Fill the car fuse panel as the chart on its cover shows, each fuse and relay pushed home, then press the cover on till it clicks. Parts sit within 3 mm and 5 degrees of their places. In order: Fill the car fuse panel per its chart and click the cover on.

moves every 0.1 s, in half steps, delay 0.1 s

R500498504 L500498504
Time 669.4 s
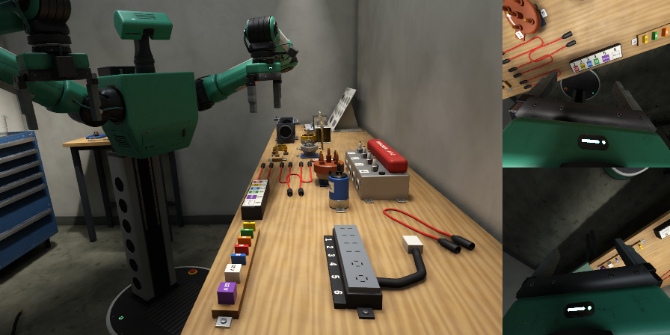C515 R407515411501600501562499578110e321463449 L508521497500600500438500421110e530481587

B501499504
B504495515
B508490530
B513486543
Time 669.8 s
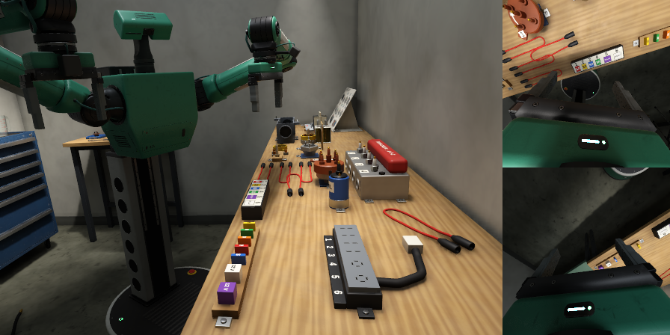C515 R418515409501600501557499582110e328463443 L514521501500600500443500418110e530481590

B516482555
R500498502 B519479564
B521478571
B522478574
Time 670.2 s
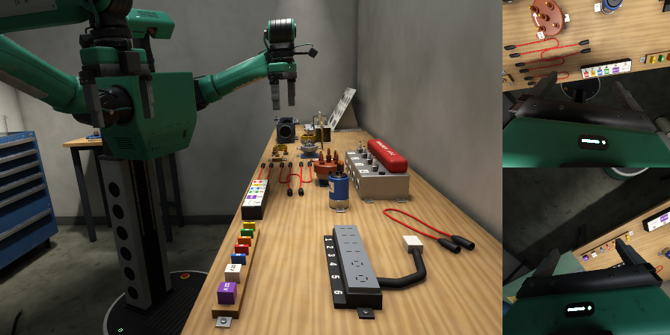C515 R448515405501600501543499590110e356463423 L527521512500600500458500409110e528481604

L498498504 B521478573
B520478568
B518480562
B515484552
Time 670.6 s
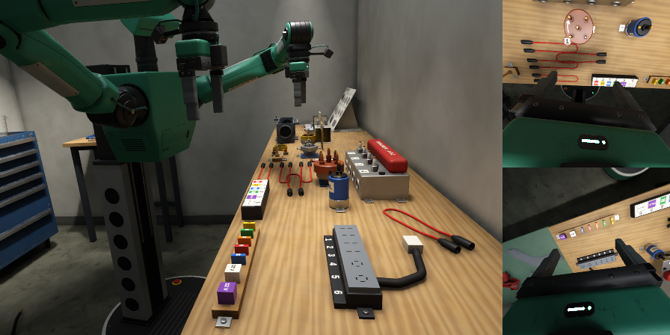C515 R485515409500600501524499597110e391463407 L541521529500600500477500403110e522481620

B511488540
B507492526
hold
hold
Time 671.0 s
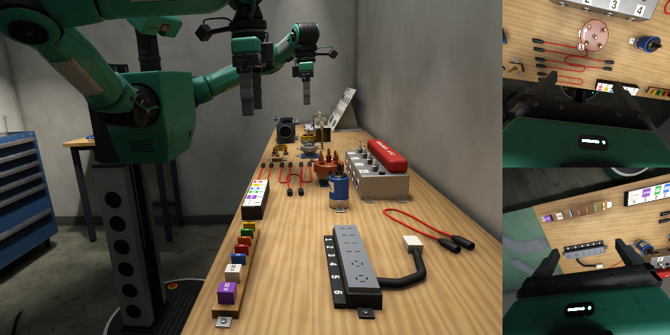C515 R499515412500600501516499599110e406463403 L545521537500600500485500401110e519481626

hold
hold
hold
R496510500500484500460 L500500502
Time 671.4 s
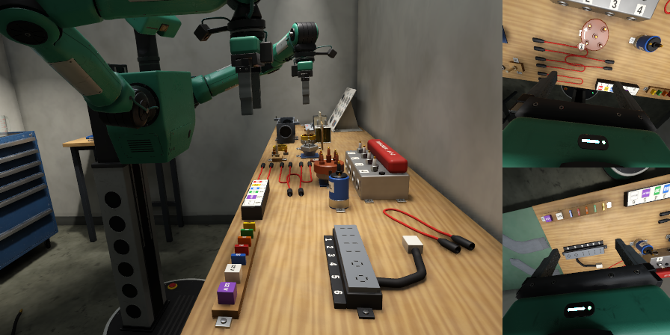C515 R499515412500600501514499599110e406463403 L545521537500600500485500401110e519481626

R490522499500468500460
R484536495500462500460
R484544495500462500460
R484552495500462500500
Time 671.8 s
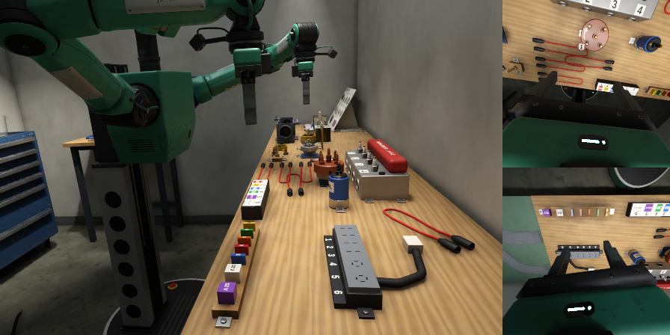C515 R496523411500600501490499599045e404470399 L544521537500600500485500401110e519481625

R484556495498462500500
R482556493498462500500
R482556493500462500500
R484556495500462500500
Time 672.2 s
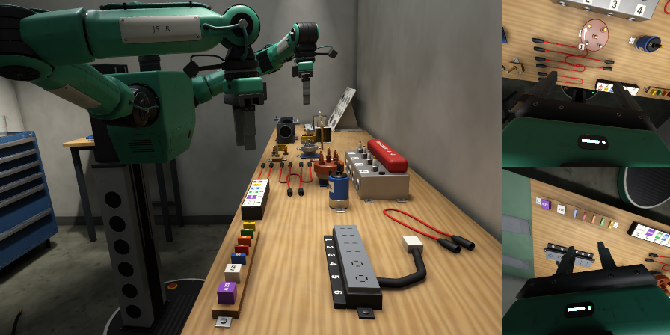C515 R493537409500600501459499591044e401481395 L545521537500600500485500401110e519481626

R486556495500462500500
R486558495500462500500
R486558495500462500500
R486558497498462500500
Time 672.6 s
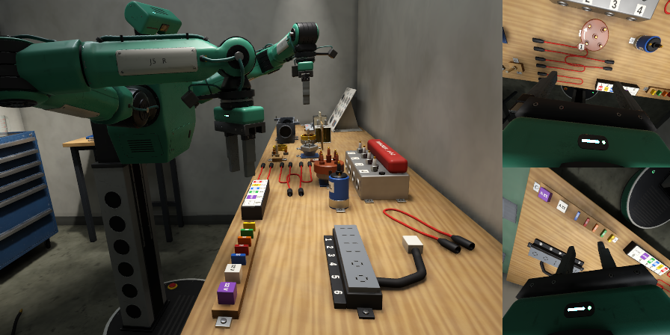C515 R491549408500600501437499578044e399492392 L545521537500600500485500401110e519481626

R486556497498462498500
R488558497500462500500
R490558497500462500500
R492558499500462500500
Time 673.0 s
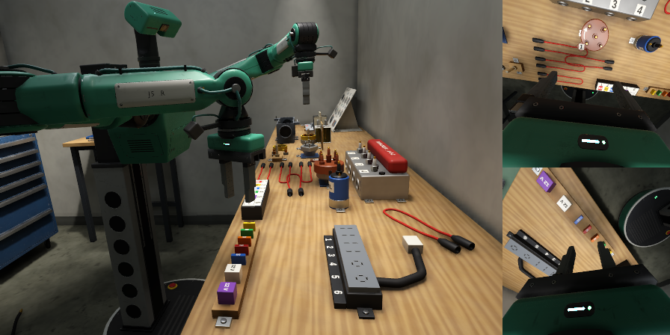C515 R489563407500600501416500554044e397504390 L545521537500600500485500401110e519481626

R492558501500462500500
R494554500498462500500
R496550500498462500500
R496538502500462500500
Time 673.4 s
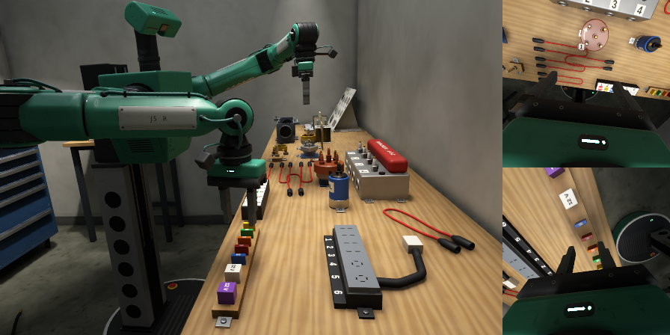C515 R488574407500600500405500531044e398505390 L545521537500600500485500401110e519481626

R496528502500466500500
R496520502500478498500
R496514502
hold
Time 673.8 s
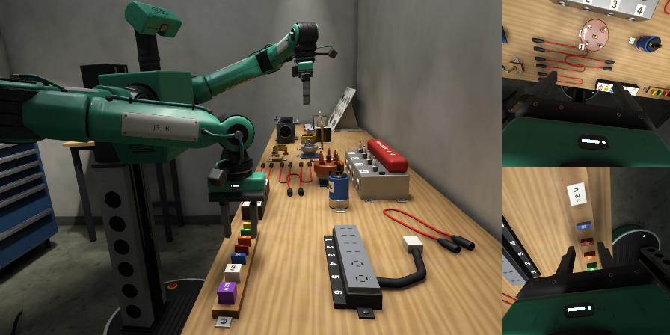C515 R488580407500600500401500514044e398505390 L545521537500600500485500401110e519481626

R496498500
hold
R496498502
hold
hold
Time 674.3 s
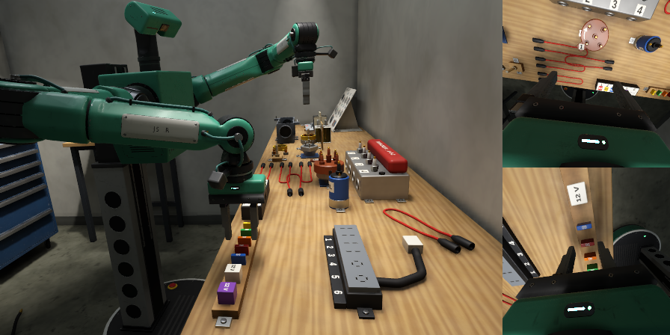C515 R488580407500600500401500515044e399504390 L545521537500600500485500401110e519481626

hold
hold
R494496502
R492494503
hold
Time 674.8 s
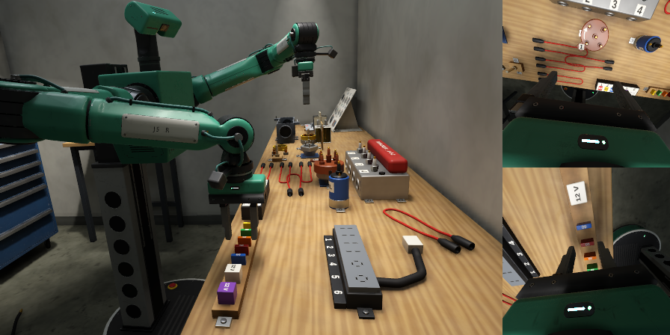C515 R488580408500600500401500515044e398506390 L545521537500600500485500401110e519481626

hold
R494498502
R494510504
R492524505
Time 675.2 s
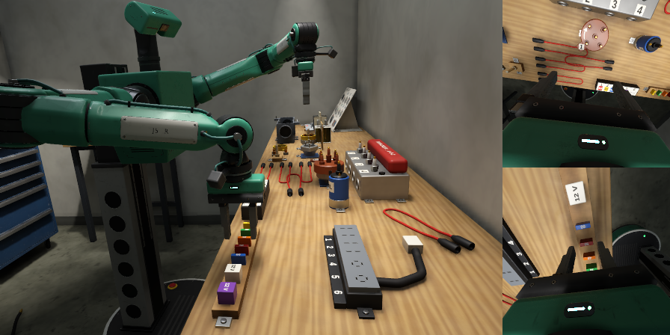C515 R488581408500600500401500515044e398506390 L545521537500600500485500401110e519481626

R494530504
R496528504
R496520502
R496514502
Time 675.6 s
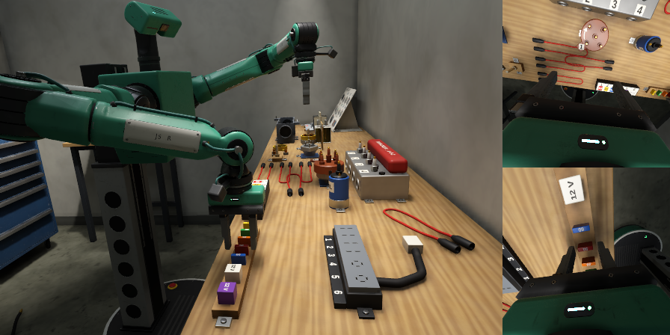C515 R487587408500600500401500515044e400503390 L545521537500600500485500401110e519481626

R496506500
hold
R498498502
hold
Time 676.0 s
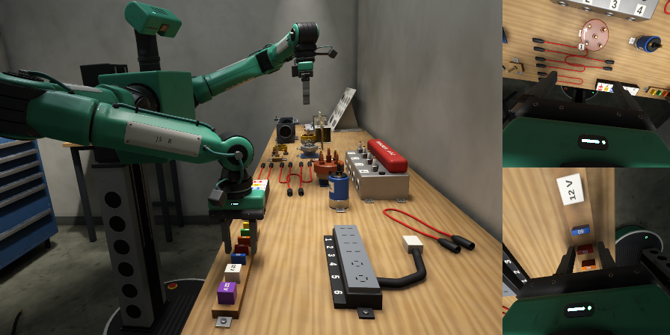C515 R487588408500600500401500515044e401502390 L545521537500600500485500401110e519481626

hold
hold
R496496500500500500460
R496496502500500500460
R496496502500500500464
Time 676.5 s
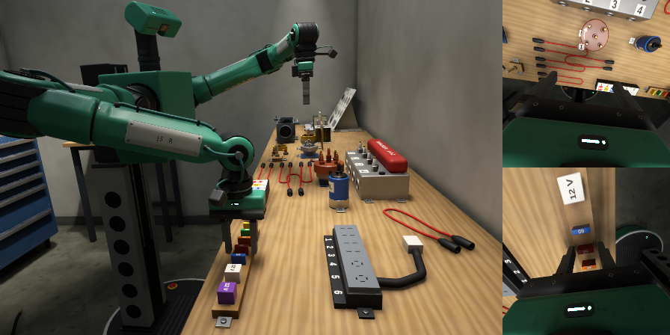C515 R487588408500600500401500515028e401502390 L545521537500600500485500401110e519481626

hold
R496482500
R496454500
R510430505
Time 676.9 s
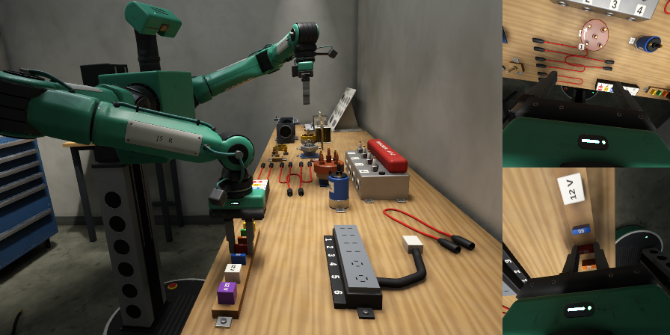C515 R487586408500600500401500515028e399504390 L545521537500600500485500401110e519481626

R533418510
R563428518
R590454526
R604480527
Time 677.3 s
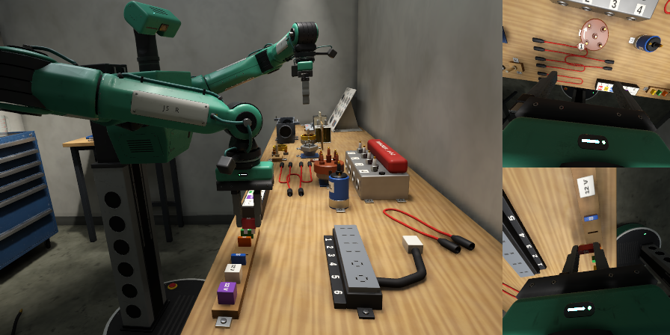C515 R500570410500600500401500515028e414484394 L545521537500600500485500401110e519481626

R606494525
R606498525
R606498525
R606500525
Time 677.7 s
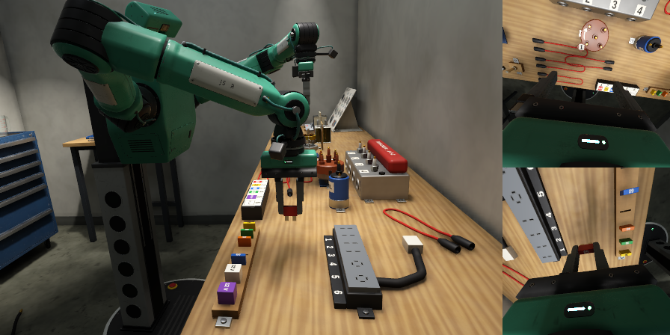C515 R520570414499600500401499515028e440475403 L545521537500600500485500401110e519481625

R606502525
R594510522
R571518515
R541520507502500498500
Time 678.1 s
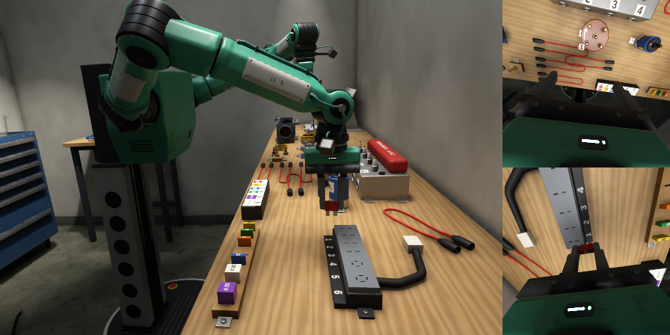C515 R544573419500600499401500515028e459478412 L545521537500600500485500401110e519480626

R514516501
R500510498
hold
hold
